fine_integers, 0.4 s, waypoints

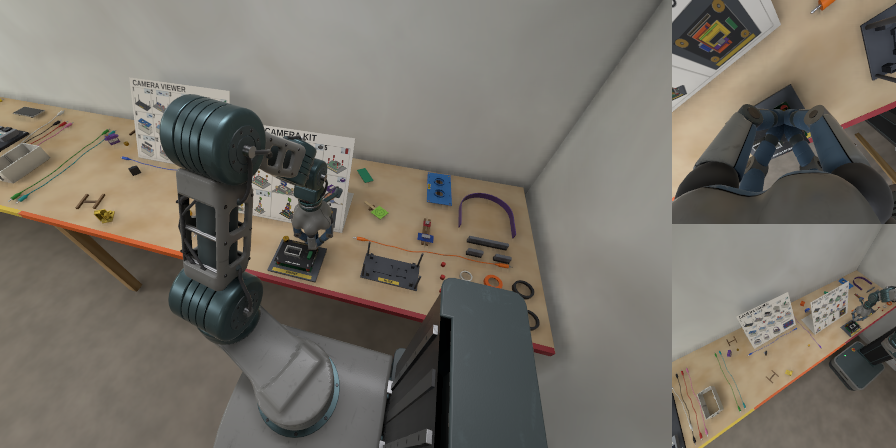R 155 -375 71, 0 0 -100, -24 97 0, 0, tips 0 -9 157, 9 0 158, 0 9 157, -9 0 157. Base. Head -74 50. Camera -39 89 752, 17 -61 -77, -96 -27 0
15500,-37493,7081,3840,-31136,13,0,0,-887,15678,877,0,15754,0,905,15731,-889,0,15736,0,0,0,-12987,8782

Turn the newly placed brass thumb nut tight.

15498,-37500,7071,3820,-31141,16,2638,0,-2205,15764,2164,0,15757,0,2200,15724,-2180,0,15725,20,0,-3,-12984,8782
